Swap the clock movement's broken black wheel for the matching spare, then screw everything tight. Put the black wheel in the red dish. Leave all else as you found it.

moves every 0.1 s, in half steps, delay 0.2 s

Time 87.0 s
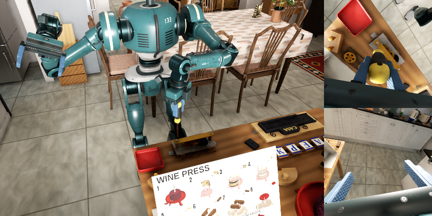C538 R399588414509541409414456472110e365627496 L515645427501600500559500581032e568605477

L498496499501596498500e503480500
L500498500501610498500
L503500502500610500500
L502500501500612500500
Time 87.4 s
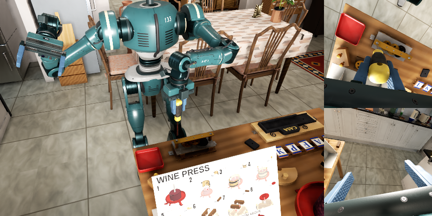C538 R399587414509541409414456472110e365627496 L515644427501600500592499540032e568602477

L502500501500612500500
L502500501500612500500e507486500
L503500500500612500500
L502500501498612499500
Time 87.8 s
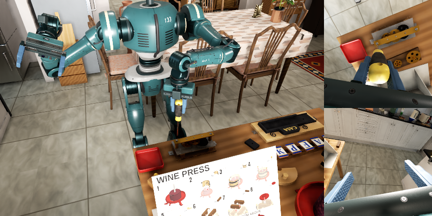C538 R399587414509541409414456472110e365627496 L515644427501600499592499461032e569601477

L502498501498614499500
L501498498501612498500
L500500497501612498500e502492501
L501500498500612500500
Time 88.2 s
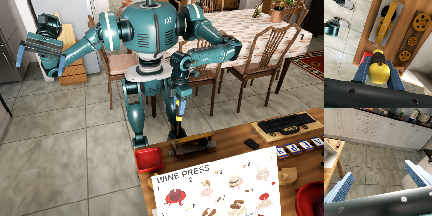C538 R399587414509541409414456472110e365627496 L516644427500600497535497406032e571599478

L501500498500612500500
L501500498500614500500
L500500497500614500500e500492500
L500500497500614500500
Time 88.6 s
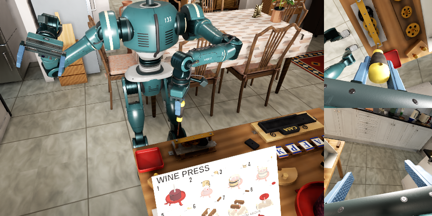C538 R399587414509541409414456472110e365627496 L516644427499600498456498410032e571598478

L499500502498610499500
L499500502498612499500
L500498497500606500500
L498498499500568500500
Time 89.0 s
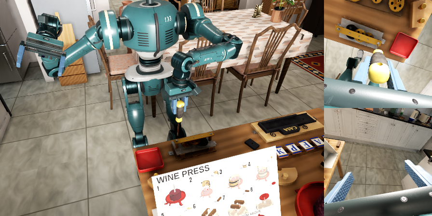C538 R399587414509541409414456472110e365627497 L516644427499600498404498471032e571597478

L500500500500526500500
hold
hold
L496506502498500499500e502498501
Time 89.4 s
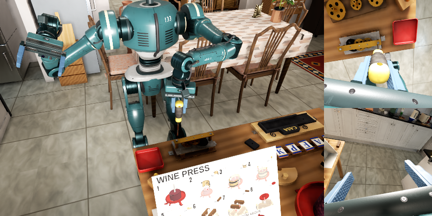C538 R399587414509541409414456472110e365627497 L515644426498600499401498511032e571597477

L494510501e502500501
L498510503497500500500e503498500
L500510503e503500500
L500510500e500506500
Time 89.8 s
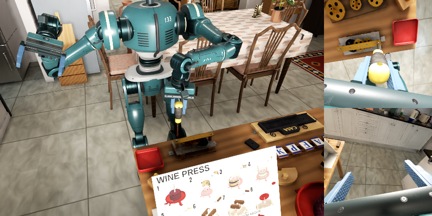C538 R399588414508541409414456472110e365627496 L515645426499600498401499511032e571597477

L500514500e497508498
L500514500e498504499
L500512500500494500500e498504499
L497508500501458498500e496506499
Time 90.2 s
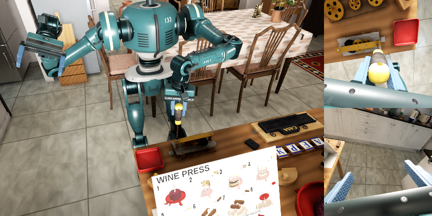C538 R399588414508541409414456472110e365627496 L515648427498600497401499511032e571598478

L497508500501420498500
L499508502500400500500
L500508500502398501500
L500508500502396501500
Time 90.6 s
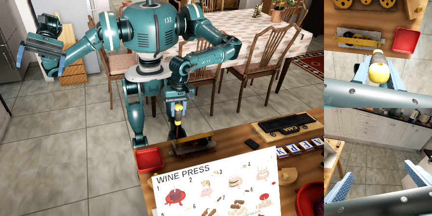C538 R399588414509541409414456472110e365627496 L514648427500600497406499465032e571599477

L502508501502396501500
L502508501502396501500e497508500
L502508501502396501500e496506499
L500508500502396501500e494506498
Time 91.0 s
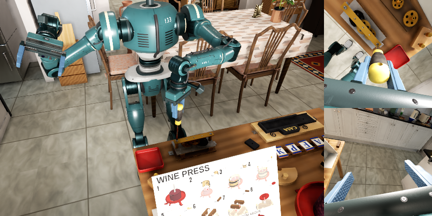C538 R399587414509541409414456472110e365627496 L515648426501600497455497411032e570600477

L500508500502396501500
L500508500502396501500
L500508500502398501500
L500508500502396501500
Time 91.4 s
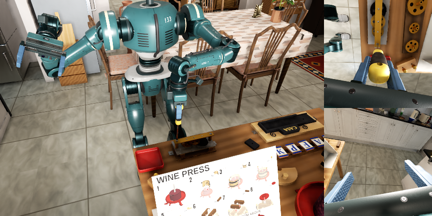C538 R399587414509541409414456472110e365627496 L515648426501600498518497402032e569601477

L500508500502396501500
L500508500502394501500e497508500
L501508498502394501500
L501508498502396501500
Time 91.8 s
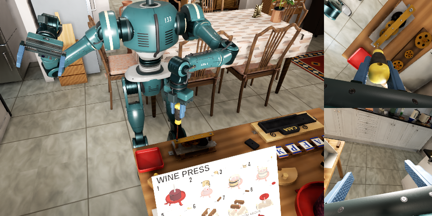C538 R399587414509541409414456472110e365627496 L515648426502600499580498440032e568603477

L499508502500402500500
L499508502500420500500
L499508502500446500500
L501508498502474501500
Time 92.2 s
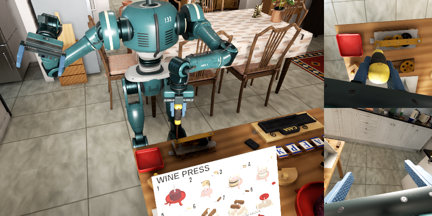C538 R399587414509541409414456472110e365627496 L515648426501600500600499507032e567605477

L501508498502490501500
hold
hold
L500500503500494500500
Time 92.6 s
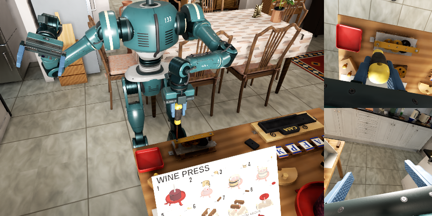C538 R399587414509541409414456472110e365627496 L515648426501600501597499524032e567606477

L500490503500490500500
L509474504500498500500
L522464507500512500500
L549476514500522500500e547480517
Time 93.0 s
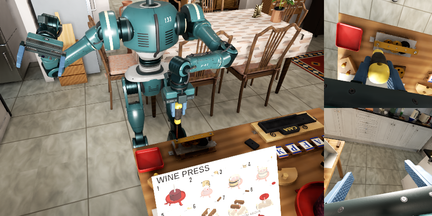C538 R399588414509541409414456472110e365627496 L515647426501600501596499528032e567606477

L575492523500528500500e574476532
L591500527500530500500e582478540
L594502527502532501500
L593502526502532501500
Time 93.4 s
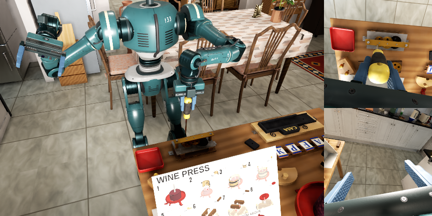C538 R399587414509541409414456472110e365627496 L529643431501600500600499508032e581601483

L585502526501532498500
L578502522501528498500
L569502521500524500500
L549506514500516500500
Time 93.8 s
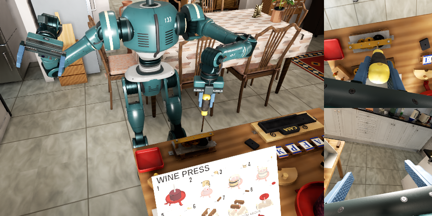C538 R399587414509541409414456472110e365627496 L546643435501600500599499488032e591601491

L530510510500518500500
L510506503501550498500
L503502502500588500500e505490504
L501500498502608501500
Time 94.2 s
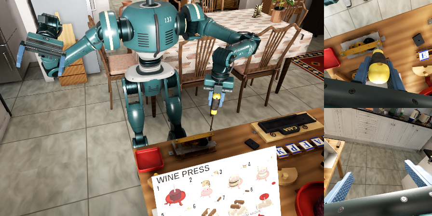C538 R399587414509541409414456472110e365627496 L555645438501600500596499472032e598601497

L503500500502610501500
L500500497502612501500
L497498500500614500500
L499498502500612500500e502492501
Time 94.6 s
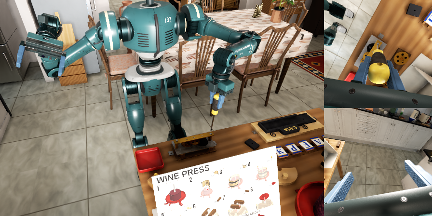C538 R399587414509541409414456472110e365627496 L555645438501600500550500413032e599600498

L500500503500612500500
L501500498502612501500
L501500498502612501500
L500498500502612501500e500488497
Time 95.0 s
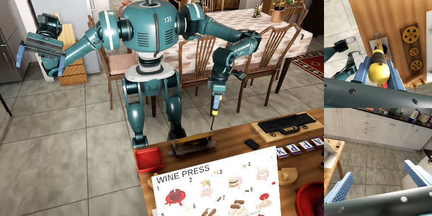C538 R399587414509541409414456472110e365627496 L555645438501600500461501408032e599599498

L499498502500612500500
L499500502500612500500
L500500497502606501500
L501500498502568501500
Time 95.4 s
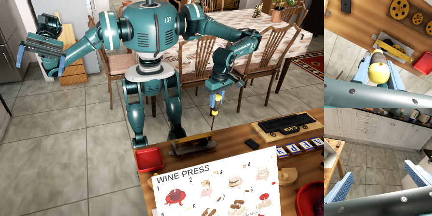C538 R399588414509541409414456472110e365627496 L555645438501600500411501455032e599598498

L499498502500526500500
L500500500500504500500
hold
hold
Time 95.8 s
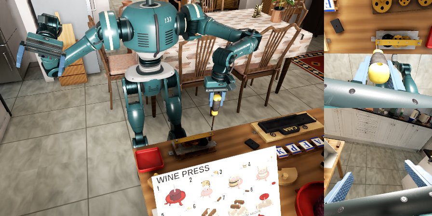C538 R399587414509541409414456472110e365627496 L555645438501600500400501494032e599598498

L501504506496500502500
L501510506495500504500
L502512504495500504500
L500510500
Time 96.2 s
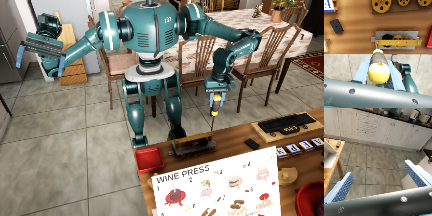C538 R399588414509541409414456472110e365627496 L555645439500600499400500494032e599598498

L498512499
L498514499
L500514500
L502510501500494500500
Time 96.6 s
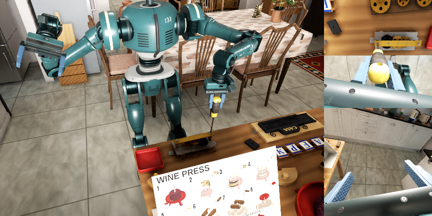C538 R399587414509541409414456472110e365627496 L555648439499600497400499494032e600600500

L498508499503458500500
L497508500503418500500e496498495
L500508503502398501500
L502508504500392503500
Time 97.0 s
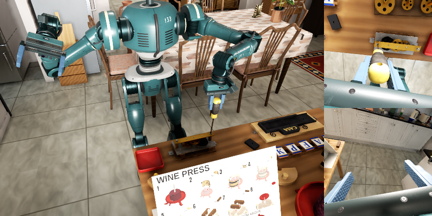C538 R399587414509541409414456472110e365627496 L555649438500600497406499466032e600600499

L499506502502392501500
L497506500503392500500
L499506502502392501500
L500506500502392501500
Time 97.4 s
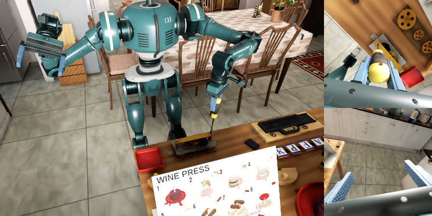C538 R399588414509541409414456472110e365627496 L555649438502600497456498410032e600601499

L501506498503394502500e497504498
L500506500502394501500
L500506500502392501500
L500506500502392501500
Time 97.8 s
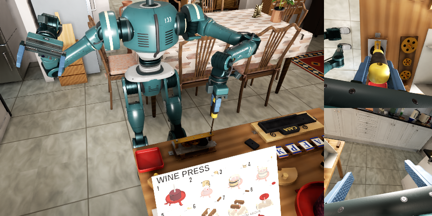C538 R399587414509541409414456472110e365627496 L555649438502600498530498405032e599602498

L502506501500392503500
L500506500502394501500
L500506500502392501500e500506503
L500506500502392501500
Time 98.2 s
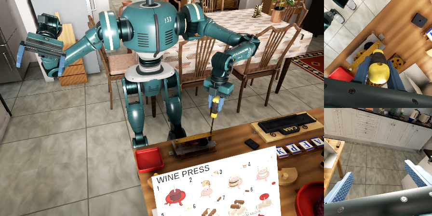C538 R399587414509541409414456472110e365627496 L555649438502600500588498453032e598604498

L499506504499392502500
L503506502500392503500
L502506501500392503500
L500506500502392501500e500508503
